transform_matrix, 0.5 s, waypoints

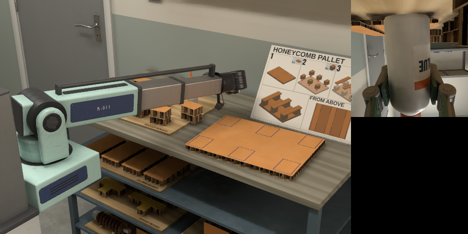R 780 20 107, -6 95 -32, -100 -7 0, 41. Camera -731 -1151 843, 70 58 -41, 63 -78 -2
matrix: 0.021 -0.998 -0.063 0.780 -0.317 -0.067 0.946 0.020 -0.948 0.000 -0.318 0.107; gripper: 0.041

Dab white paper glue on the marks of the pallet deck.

matrix: -0.043 -0.998 0.041 0.766 -0.708 0.059 0.704 -0.108 -0.705 0.002 -0.709 0.176; gripper: 0.033
